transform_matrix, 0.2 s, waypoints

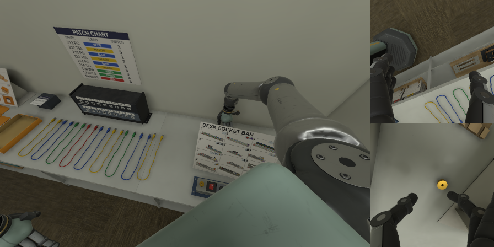R 519 -554 79, -3 7 -100, -98 18 4, 52, tips 0 -35 145, 23 103 129, 0 34 146, -23 101 131. L 401 382 210, -1 -1 -100, 96 26 -1, 126, tips 0 76 145, 23 -74 147, 0 -74 147, -23 -74 147. Base. Head -30 50. Camera 122 -39 840, 56 -32 -77, -50 -87 0
right matrix: -0.179 -0.983 -0.030 0.519 -0.982 0.177 0.068 -0.554 -0.062 0.041 -0.997 0.079; gripper: 0.052; thumb: 0.000 -0.035 0.145; index: 0.023 0.103 0.129; middle: 0.000 0.034 0.146; ring: -0.023 0.101 0.131
left matrix: -0.264 0.964 -0.007 0.401 0.964 0.264 -0.010 0.382 -0.008 -0.009 -1.000 0.210; gripper: 0.126; thumb: 0.000 0.076 0.145; index: 0.023 -0.074 0.147; middle: 0.000 -0.074 0.147; ring: -0.023 -0.074 0.147
base: 0.000 0.000 0.000
head: -0.524 0.871

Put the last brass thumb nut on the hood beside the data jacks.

right matrix: 0.185 -0.982 -0.045 0.508 -0.982 -0.187 0.032 -0.549 -0.039 0.038 -0.998 0.076; thumb: 0.000 -0.036 0.145; middle: 0.000 0.033 0.146; ring: -0.023 0.103 0.129
left matrix: -0.264 0.964 -0.007 0.401 0.964 0.264 -0.011 0.381 -0.008 -0.010 -1.000 0.211
